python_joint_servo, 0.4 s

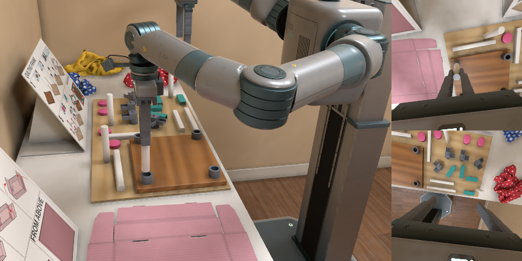R joints 120 61 -95 128 -65 97 -111, 429 -298 296, 0 0 -100, 0 -100 0, 128. L joints 89 38 -82 99 90 -97 60, 623 197 161, 0 0 -100, -2 -100 0, 20. Torso joints 686. Base. Camera 713 1100 640, -21 -87 -45, -97 22 4
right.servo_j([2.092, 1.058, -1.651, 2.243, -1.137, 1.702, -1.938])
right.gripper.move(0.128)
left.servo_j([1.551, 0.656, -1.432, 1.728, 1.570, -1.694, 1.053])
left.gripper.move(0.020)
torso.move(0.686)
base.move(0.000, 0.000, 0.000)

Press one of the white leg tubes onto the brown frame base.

left.servo_j([1.546, 0.658, -1.433, 1.735, 1.570, -1.692, 1.057])
left.gripper.move(0.000)
